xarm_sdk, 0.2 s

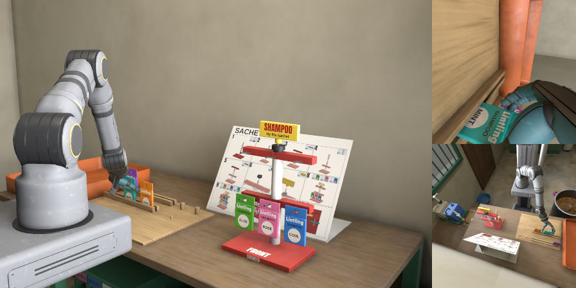R 523 334 66, 74 -2 -67, 2 100 0, 68, tips 12 -1 104, 18 79 106, 4 79 105. Base. Camera -361 -738 481, 77 61 -19, 62 -78 1
arm.set_servo_cartesian([522.5, 333.7, 65.6, -179.7, 47.7, 179.0])
arm.set_gripper_position(716)
arm.move_thumb(12.2, -1.1, 104.4)
arm.move_index(17.9, 79.4, 105.5)
arm.move_middle(3.9, 79.3, 104.8)
base.move(0.0, 0.0, 0.0)

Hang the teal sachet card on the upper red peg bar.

arm.set_servo_cartesian([522.9, 333.6, 65.1, -179.7, 47.7, 179.0])
arm.set_gripper_position(653)
arm.move_thumb(13.2, 2.9, 104.4)
arm.move_index(17.9, 76.4, 105.5)
arm.move_middle(3.9, 75.3, 104.8)
base.move(0.0, -0.1, 0.0)
